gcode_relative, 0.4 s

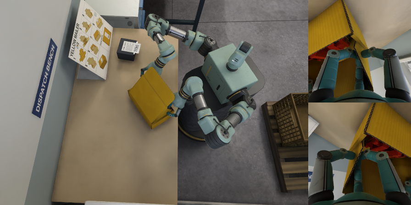R 507 -145 128, 66 12 -74, -15 99 4, 4, tips 0 -19 130, 5 -3 133, -5 -3 133. L 467 71 126, 65 12 -75, -22 98 -4, 1, tips 0 12 132, 6 -3 132, -5 -4 132. Base. Camera 694 379 1278, -15 -31 -94, -91 41 1

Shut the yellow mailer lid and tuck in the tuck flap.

T1 G91 G1 X0.0 Y0.0 Z0.0 A0.0 B0.0 C0.0 S16.8
T2 G91 G1 X0.0 Y0.0 Z0.0 A0.0 B0.0 C0.0 S17.6
T2 M100 (thumb) 0.0 9.9 1.0
T2 M100 (index) 10.9 -5.9 -0.2
T2 M100 (middle) -12.6 -6.4 -0.3
